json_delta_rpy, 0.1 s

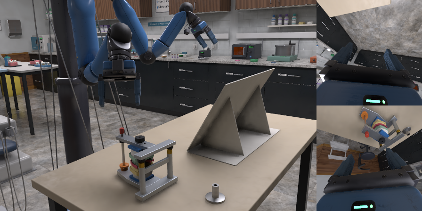R 333 -542 236, 12 -51 -85, 97 23 0, 94. L 550 340 350, 55 14 -82, -57 78 -24, 94. Base. Camera 631 -1333 439, -22 94 -25, 98 21 -4

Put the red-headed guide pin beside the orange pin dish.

{"right": {"position": {"x": 0.9, "y": -1.2, "z": -0.2}}}
